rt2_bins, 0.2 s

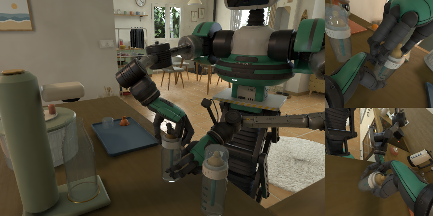R 535 -46 130, 0 1 -100, -56 83 0, 51, tips 15 13 124, 24 79 125, 6 79 125, -10 40 62, -21 40 56. L 531 -42 48, 29 -74 -61, -92 -39 4, 53, tips 16 -13 124, 24 -81 125, 6 -80 125, -10 -42 56, -22 -42 51. Base. Camera 1021 283 429, -76 -57 -32, -60 80 -1

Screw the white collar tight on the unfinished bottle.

0 129 128 128 128 128 72 160 128 129 127 128 127 128 128 127 128 128 128 127 128 128 127 128 128 128 128 128 128 153 128 128 128 128 128 128 128 128 128 128 128 128 128 128 128 128 128 128
